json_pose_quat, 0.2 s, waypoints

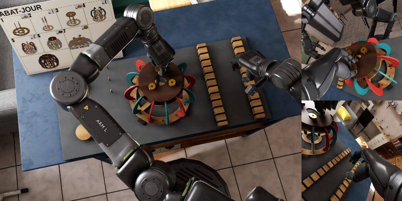R 492 155 211, 0 0 -100, 47 88 0, 36, tips 15 22 124, 23 72 125, 6 72 125, -10 40 66, -21 39 60. L 364 415 209, 1 0 -100, 27 96 0, 18, tips 16 -30 125, 24 -64 125, 6 -62 125, -10 -42 58, -22 -41 53. Base. Camera 21 234 1165, 22 14 -96, 51 -86 -1
{"right": {"position": [0.492, 0.155, 0.211], "rotation": [0.002, -0.240, -0.971, 0.001], "gripper": 0.036, "thumb": [0.015, 0.022, 0.124], "index": [0.023, 0.072, 0.125], "middle": [0.006, 0.072, 0.125], "ring": [-0.010, 0.040, 0.066], "little": [-0.021, 0.039, 0.060]}, "left": {"position": [0.364, 0.415, 0.209], "rotation": [0.003, 0.137, 0.991, -0.001], "gripper": 0.018, "thumb": [0.016, -0.030, 0.125], "index": [0.024, -0.064, 0.125], "middle": [0.006, -0.062, 0.125], "ring": [-0.010, -0.042, 0.058], "little": [-0.022, -0.041, 0.053]}, "base": [0.000, 0.000, 0.000]}

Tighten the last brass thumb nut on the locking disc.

{"right": {"position": [0.492, 0.155, 0.210], "thumb": [0.015, 0.022, 0.125], "index": [0.023, 0.073, 0.126], "middle": [0.006, 0.073, 0.125], "ring": [-0.010, 0.041, 0.066]}, "left": {"position": [0.363, 0.415, 0.208], "rotation": [0.000, 0.170, 0.985, 0.001], "gripper": 0.003, "thumb": [0.015, -0.034, 0.124], "index": [0.024, -0.061, 0.125], "middle": [0.006, -0.061, 0.125], "ring": [-0.010, -0.043, 0.057], "little": [-0.021, -0.041, 0.053]}}
